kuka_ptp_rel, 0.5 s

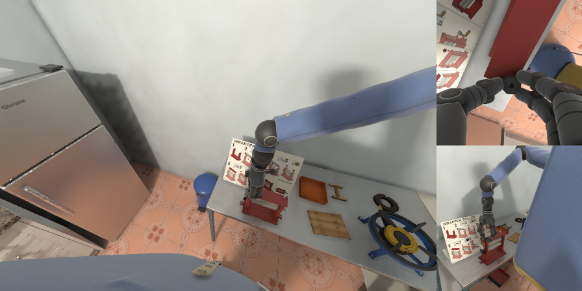R joints 104 14 -120 125 -60 -2 -9, 533 17 211, -1 0 -100, -91 -42 1, 17, tips 0 -20 175, 15 20 177, -15 20 177. Torso joints 880. Camera 134 28 879, 66 28 -70, 38 -92 0

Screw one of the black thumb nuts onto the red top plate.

PTP_REL {A1 -2.36, A2 1.64, A3 3.10, A4 0.34, A5 -3.73, A6 -1.11, A7 51.85}
GRIP(1.9)
